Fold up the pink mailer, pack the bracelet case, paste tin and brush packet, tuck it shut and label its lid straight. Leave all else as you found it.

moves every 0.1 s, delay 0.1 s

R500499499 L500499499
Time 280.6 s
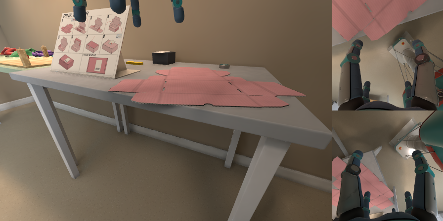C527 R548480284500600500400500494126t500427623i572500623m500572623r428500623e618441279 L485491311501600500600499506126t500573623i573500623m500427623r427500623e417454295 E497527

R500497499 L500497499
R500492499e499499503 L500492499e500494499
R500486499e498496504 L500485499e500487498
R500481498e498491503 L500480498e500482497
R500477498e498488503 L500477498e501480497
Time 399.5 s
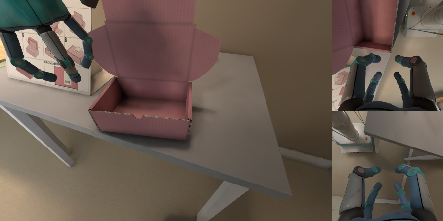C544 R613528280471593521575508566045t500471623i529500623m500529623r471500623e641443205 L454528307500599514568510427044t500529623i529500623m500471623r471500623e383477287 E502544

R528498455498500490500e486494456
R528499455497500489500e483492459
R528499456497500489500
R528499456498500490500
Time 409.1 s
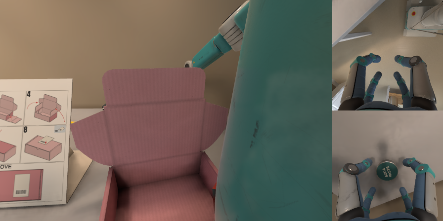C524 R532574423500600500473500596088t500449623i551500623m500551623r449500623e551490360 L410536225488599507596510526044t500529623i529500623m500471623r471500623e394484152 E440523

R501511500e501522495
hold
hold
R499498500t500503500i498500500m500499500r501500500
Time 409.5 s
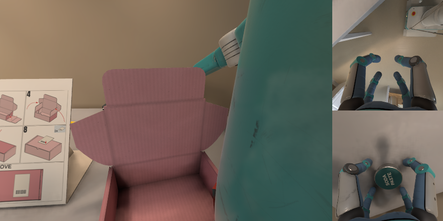C524 R533578423500600500473500596088t500449623i551500623m500551623r449500623e552496359 L410536225488599507596510527044t500529623i529500623m500471623r471500623e394484152 E440523

Rt500506500i495500500m500495500r505500500
hold
Ri495500500m500495500r505500500
Rt500504500i495500500m500495500r505500500
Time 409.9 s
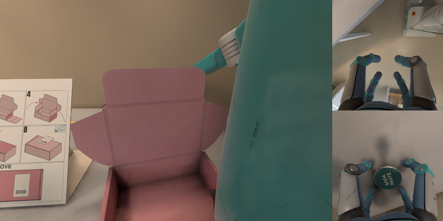C524 R533578423500600500473500596079t500454623i547500623m500547623r453500623e551496359 L410536225488599507596510527044t500529623i529500623m500471623r471500623e394484152 E440523

Rt500504500i495500500m500495500r505500500
Rt500505500i495500500m500495500r505500500
Rt500505500i495500500m500495500r505500500
Rt500505500i495500500m500495500r505500500
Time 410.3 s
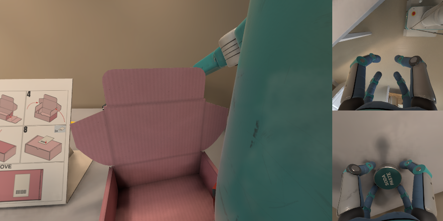C524 R533578423500600500473500596069t500459623i541500623m500542623r458500623e551496359 L410536225488599507596510526044t500529623i529500623m500471623r471500623e394484152 E440523

Rt500505500i495500500m500495500r505500500
Rt500505500i495500500m500495500r505500500
Rt500505500i495500500m500495500r505500500
Rt500505500i495500500m500495500r505500500
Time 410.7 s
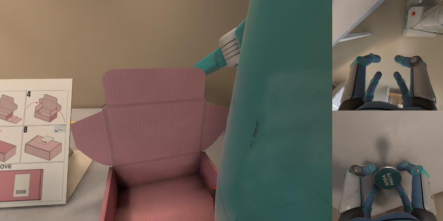C524 R533578423500600500473500596058t500465623i536500623m500537623r464500623e551496359 L410536225488599507596510526044t500529623i529500623m500471623r471500623e394484152 E440523

Rt500505500i495500500m500495500r505500500
Rt500499500i499500500m500499500r505500500
Rt500504499i494500499m500494499r505500499
Rt500508497i488500496m500487496r511500496
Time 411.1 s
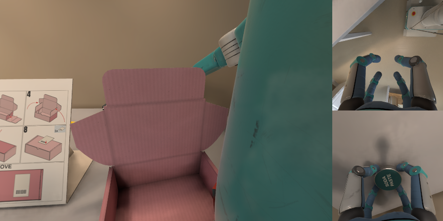C524 R533578423500600500473500596055t500466624i535500624m500535624r467500624e552496359 L410536225488599507596510526044t500529623i529500623m500471623r471500623e394484152 E440523

Rt500514496i481500494m500481494r517500494
hold
hold
hold
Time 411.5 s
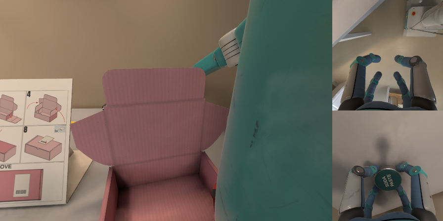C524 R533578423500600500473500596052t500468623i533500623m500533623r468500623e551496359 L410536225488599507596510526044t500529623i529500623m500471623r471500623e394484152 E440523

hold
R500485500
R500471500
R501460500
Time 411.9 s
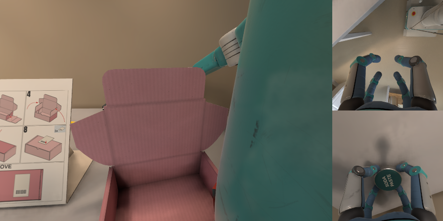C524 R533575423500600500473500596052t500468623i533500623m500533623r468500623e555491360 L410536224488599507596510526044t500529623i529500623m500471623r471500623e394484152 E440523

R501457499
R499455497
R496455495
R492455492500500501500
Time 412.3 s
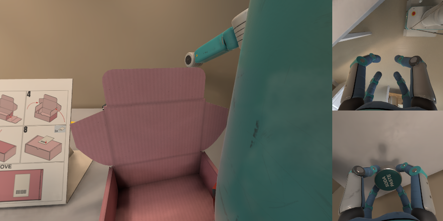C524 R532557422500600500473500596052t500468623i533500623m500533623r468500623e561479360 L410536225488599507596510527044t500529623i529500623m500471623r471500623e394484152 E440523

R488456488
R484455485501500501500
R482453482501500501500
R481452481501500502500
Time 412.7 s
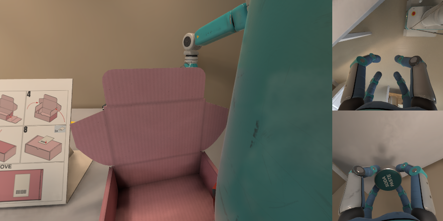C524 R526538417499600501474499596052t500468623i533500623m500533623r468500623e567467357 L410536225488599507596510527044t500529623i529500623m500471623r471500623e394484152 E440523

R480452481
R480452481500500501500
R480453479500500501500
R478456476501500502500
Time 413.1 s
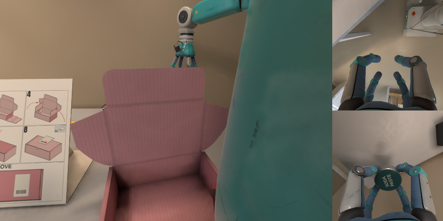C524 R517518409497600502474497596052t500468623i533500623m500533623r468500623e569459355 L410536225488599507596510527044t500529623i529500623m500471623r471500623e394484152 E440523

R476459474501500502500
R474463470501500502500
R472468467
R471473464500500501500
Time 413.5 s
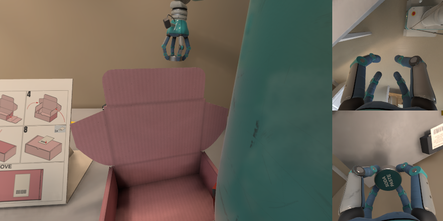C524 R506501397494600504474495596052t500468623i533500623m500533623r468500623e568456355 L410536225488599507596510526044t500529623i529500623m500471623r471500623e394484152 E440523

R470478461500500502500
R469483459501500502500
R469487458
R468490458500500501500
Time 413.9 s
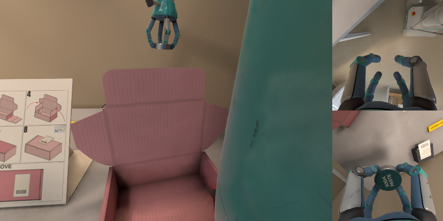C524 R492493380492600505474493596052t500468623i533500623m500533623r468500623e562457357 L410536225488599507596510527044t500529623i529500623m500471623r471500623e394484152 E440523

R468491458500500502500e476504507
R469492457
R471492456501500501500
R472494456501500501500
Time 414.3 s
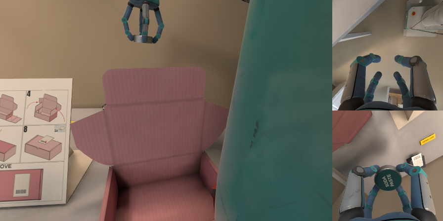C524 R478490362490599506474492596052t500468623i533500623m500533623r468500623e550459360 L410536225488599507596510527044t500529623i529500623m500471623r471500623e394484152 E440523

R472496455
R474498455500500501500
R476499454e463496498
R478500452500500501500e465493496
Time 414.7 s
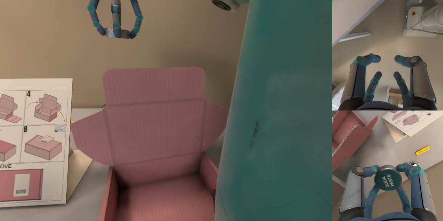C524 R466489342489599507474491596052t500468623i533500623m500533623r468500623e534460361 L410536225488599507596510527044t500529623i529500623m500471623r471500623e394484152 E440523

R479502451e463495494
R480504451
R481505451e461494489
R483506450e462491486
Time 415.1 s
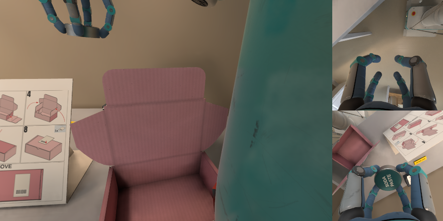C524 R456491321489599507474490596052t500468623i533500623m500533623r468500623e517458357 L410536225488599507596510526044t500529623i529500623m500471623r471500623e394484152 E440523

R484506450e461493483
R484507451e459497480
R484506453
R487505460
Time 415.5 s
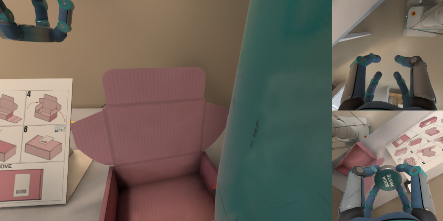C524 R449494300489599507475490596052t500468623i533500623m500533623r468500623e499456348 L410536225488599507596510527044t500529623i529500623m500471623r471500623e394484152 E440523

R491504470
R495501484
R499499495
hold
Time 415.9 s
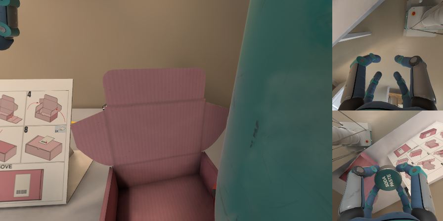C524 R445496290488599507475490596052t500468623i533500623m500533623r468500623e493456343 L410536225488599507596510526044t500529623i529500623m500471623r471500623e394484152 E440523

hold
Rt500512496m501483494
Rm501483494
Rm501483495
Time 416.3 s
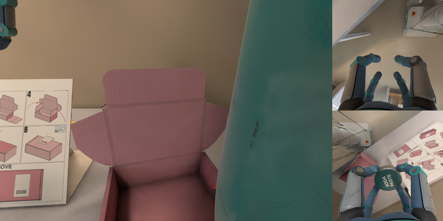C524 R445496290488599507475490596052t500468623i533500623m500533623r468500623e493456343 L410536225488599507596510526044t500529623i529500623m500471623r471500623e394484152 E440523

R502498500m501483495
Rm501483495
Rm501483495
R501499499m501483495
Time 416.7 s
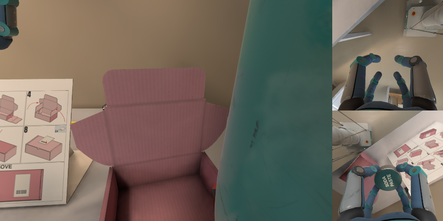C524 R445496290488599507475490596052t500468623i533500623m500533623r468500623e493456344 L410536225488599507596510526044t500529623i529500623m500471623r471500623e394484152 E440523

Rm501483495
Rm501483495 E506501
Rm502483495 E525503
Rm502483495 E554506
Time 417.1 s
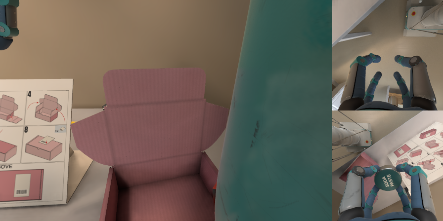C524 R446496290488599507476490597052t500468623i533500623m500533623r468500623e494456344 L410536226488599507596510525044t500529623i529500623m500471623r471500623e393484154 E441523

Rm502483495 E587510
Rm502483495 E617514
Rm502483495 E639517
Rm502483495 E653518
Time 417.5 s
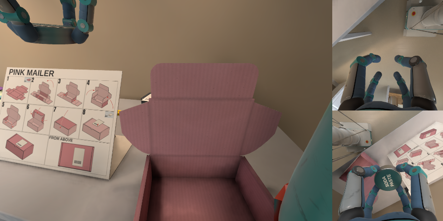C526 R473495305492599511513490599052t500468623i533500623m500533623r468500623e537455337 L415535259491599511599510488044t500529623i529500623m500471623r471500623e374483197 E462526

Rm502483495 E657519
Rm502483495 E652518
Rm502483495 E636516
Rm502483495 E612513
